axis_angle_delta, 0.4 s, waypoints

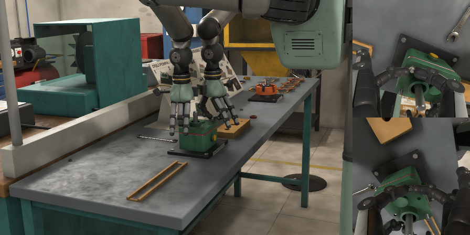R 395 -99 94, 1 -1 -100, -94 34 -1, 7, tips 0 -14 129, 23 86 141, 0 11 130, -23 88 140. L 466 0 94, 1 0 -100, 29 -96 0, 7, tips 0 14 129, 23 -84 143, 0 -11 130, -23 -89 140. Base. Camera -183 1358 511, 43 -87 -25, -90 -44 -4

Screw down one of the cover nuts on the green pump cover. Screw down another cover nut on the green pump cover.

right position: 0.0 0.0 -0.1; rotation: 0.01 0.00 1.00 14.5; gripper: 0.8; thumb: 0.0 -0.1 0.0; index: 0.0 0.2 -0.1; middle: 0.0 0.1 0.0; ring: 0.0 0.2 -0.1
left position: -0.1 0.1 -0.1; rotation: 0.00 0.01 1.00 14.1; gripper: 0.8; thumb: 0.0 0.1 0.0; index: 0.0 -0.1 0.0; middle: 0.0 -0.1 0.0; ring: 0.0 0.0 -0.1
base: 0.0 0.0 0.0
